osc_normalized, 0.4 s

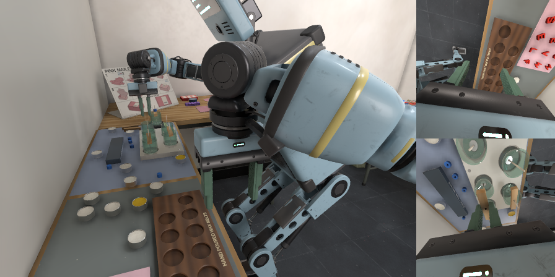R 463 -242 138, 0 26 -97, -100 0 0, 15. L 344 390 163, 0 0 -100, 100 -1 0, 70. Base. Camera 467 688 408, -25 -88 -40, -96 28 -2

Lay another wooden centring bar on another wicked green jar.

[-0.001, 0.001, -0.095, 0.000, 0.000, 0.007, 0.87, 0.000, 0.000, 0.000, 0.000, 0.000, 0.000, -0.27, 0.000, 0.000, 0.000]
